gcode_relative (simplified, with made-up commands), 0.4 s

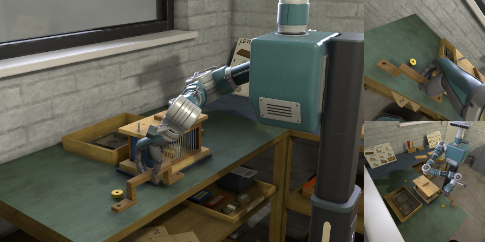R 368 186 939, 3 -1 -100, 99 -10 3, 17, tips 15 31 124, 24 63 125, 6 63 125, -10 41 58, -21 40 52. Base. Camera -316 1100 1486, 50 -80 -33, -85 -53 -1

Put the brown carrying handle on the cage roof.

G91 G1 X0.9 Y0.3 Z78.0 A0.0 B0.0 C0.0 S2.5
M100 (ring) -0.9 0.7 -0.7
M100 (little) -0.5 1.2 -1.0
